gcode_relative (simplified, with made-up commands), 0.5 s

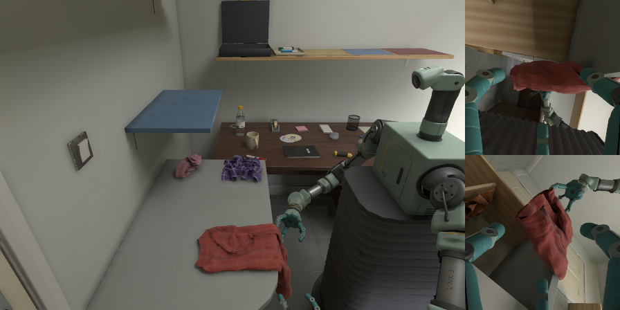R 429 -57 668, 35 93 -8, -31 20 93, 110, tips 0 -63 147, 55 32 147, -55 31 147. L 446 251 664, 33 -94 -9, 62 15 77, 110, tips 0 63 147, 55 -31 147, -54 -31 147. Base. Camera 600 808 1543, 6 -88 -48, -100 -5 -2

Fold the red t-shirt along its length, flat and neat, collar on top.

T1 G91 G1 X26.6 Y40.1 Z-2.4 A0.0 B0.0 C0.0 S111.0
T2 G91 G1 X22.6 Y-41.4 Z-0.6 A0.2 B-0.3 C0.0 S110.4
